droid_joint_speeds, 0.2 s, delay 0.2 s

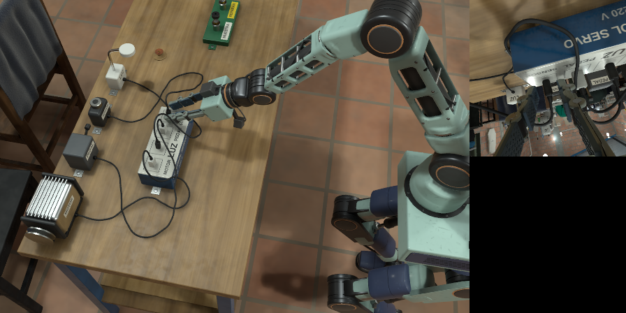R joints 19 35 5 110 -24 -22 13, 709 -125 91, 83 -3 -55, 3 100 0, 34. Torso joints 242. Base. Camera 412 605 1107, 10 -52 -85, -99 -17 -1

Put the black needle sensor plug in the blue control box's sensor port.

[0.29, -0.59, 0.22, 0.43, -0.29, 0.14, 0.24, 0.75, 0.000, 0.000, 0.000, 0.00]
